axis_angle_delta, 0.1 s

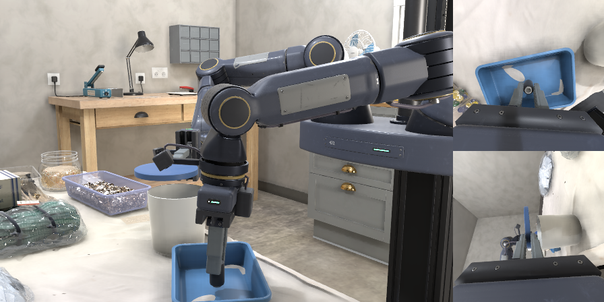R 580 -149 860, 74 67 -1, -1 0 -100, 9. L 682 121 770, 6 -6 -100, -74 -67 0, 21. Camera 1050 620 1042, -60 -78 -17, -79 61 0

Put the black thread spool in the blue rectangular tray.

right position: -0.1 2.9 -0.4; rotation: 0.52 -0.29 0.80 0.5; gripper: 0.0
left position: 0.1 0.0 -0.6; rotation: -0.56 -0.83 0.02 0.2; gripper: 1.0
